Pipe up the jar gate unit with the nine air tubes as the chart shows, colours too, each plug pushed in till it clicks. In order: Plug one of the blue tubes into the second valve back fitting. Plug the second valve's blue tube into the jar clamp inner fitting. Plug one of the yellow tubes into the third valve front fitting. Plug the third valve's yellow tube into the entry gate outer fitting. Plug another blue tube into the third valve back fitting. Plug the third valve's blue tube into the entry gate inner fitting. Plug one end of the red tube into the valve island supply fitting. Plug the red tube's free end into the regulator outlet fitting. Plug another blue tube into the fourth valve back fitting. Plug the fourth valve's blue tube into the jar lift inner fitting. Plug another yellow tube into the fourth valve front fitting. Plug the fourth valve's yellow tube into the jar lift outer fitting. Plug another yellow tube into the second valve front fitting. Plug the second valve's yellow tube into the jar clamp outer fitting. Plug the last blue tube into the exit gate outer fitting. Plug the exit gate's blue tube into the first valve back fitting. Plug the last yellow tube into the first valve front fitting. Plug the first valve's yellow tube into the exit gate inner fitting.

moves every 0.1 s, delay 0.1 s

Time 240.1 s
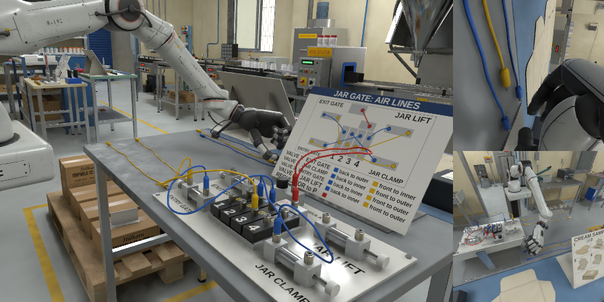C517 R547584519545557432583500556011t525544655i525590657m509561605r486557594l469556584e433478485

R500500499
R500506496499499500500
R501513492499498500500
R501517492
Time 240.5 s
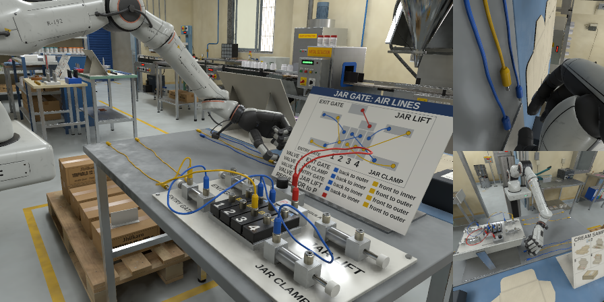C517 R547585519546557432583500556011t525544655i525590657m509561605r486557594l469556584e434478485

R500515496
R500511499
R500507499
R501504497
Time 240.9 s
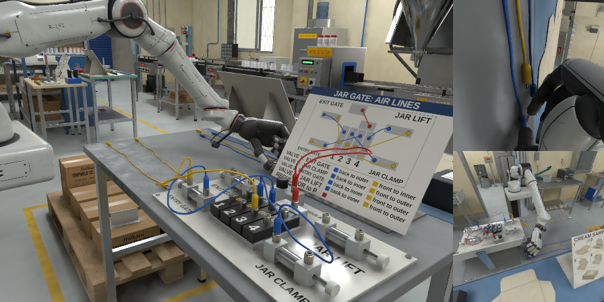C517 R547591517546557432582501557011t525544655i525590657m509561605r486557594l469556584e435482485

R502501496
R502501496
R501502497
hold
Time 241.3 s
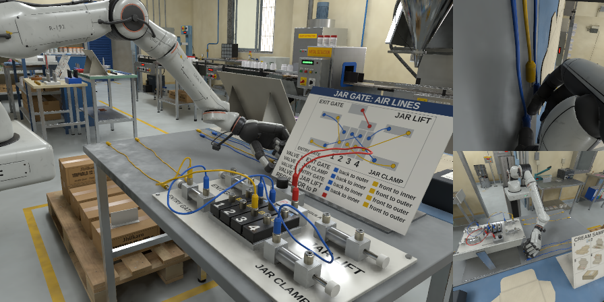C517 R548593516547557432582501557011t524544654i525590657m509561605r486557594l469556584e436483484

hold
Rt501504500i500496500
Ri500495500
R499501498
Rt501503500i501495500
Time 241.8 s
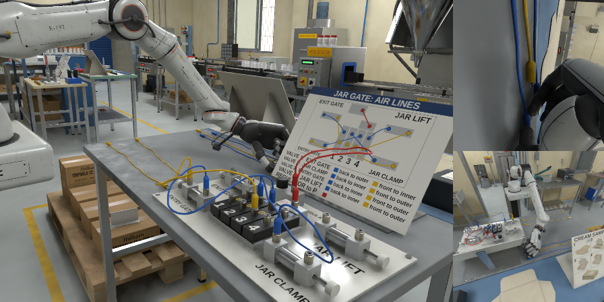C517 R548593516547557432582500557007t524546654i525587657m509561605r486557594l469556584e436483484

Ri501495500
Rt501503500i501495500
Rt500503500i500494499
Rt500503500
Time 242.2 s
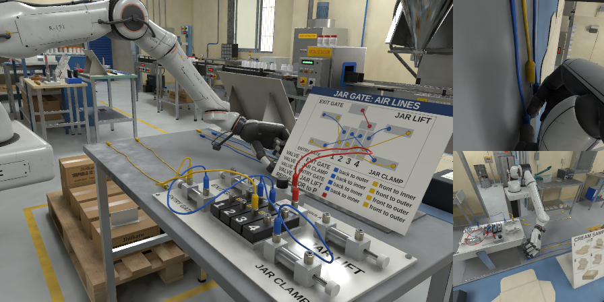C517 R548593516547557432582500557002t524549654i526583657m509561605r486557594l469556584e436483484

Rt500503500i501495500
Rt501505498i501493497m500500499r500500498l501500499
Rt502513493i503486492m500500496r500500496l501500496
Rt503521488i504479486m500499495r500500496
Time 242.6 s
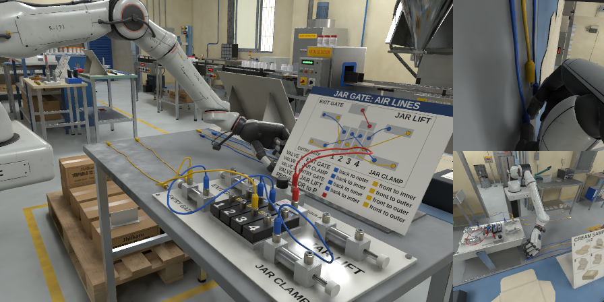C517 R548592516547557432582500557000t524551655i526581657m509561605r486557594l470556584e436483484

R498500498m500500495r500500496l501501496
R498496498t503522489i504478487m500500495r500500496l501501496
R497488498499500501500m500500496r500500496
R496473498500501501500t503519490i503480488m500500496r500501496l500501497
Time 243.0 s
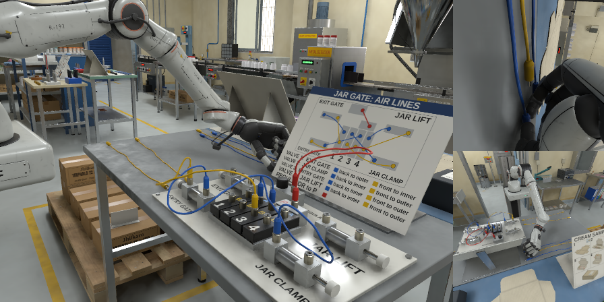C517 R548592516547557432582500557000t524552654i527580657m509561598r486557588l470557579e436482484

R494460498501503503500t504517491i504482489m500500496r500501496l500501497
R492450496502505506500t504520489i505480487m500500496r500501496l500501497
R489446495504506509500t504522488i505478486m500501496r500501496l500501497
R484446493505507512500m500501497
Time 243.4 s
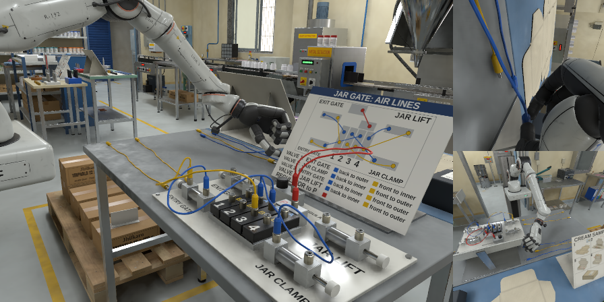C517 R545577515542560432584503554000t524552654i526580657m509561593r486558583l470558575e433470482

R478450490505506515500t504522488i505477486m500502498r499502498
R472457487505505517500t502518491i503483491m500502498l500501499
R471466481505504519500t499496503i499504504m500500507r500500506l501498505
R476474474506505519500t499501503i499501504m499498516r500498514l501496512
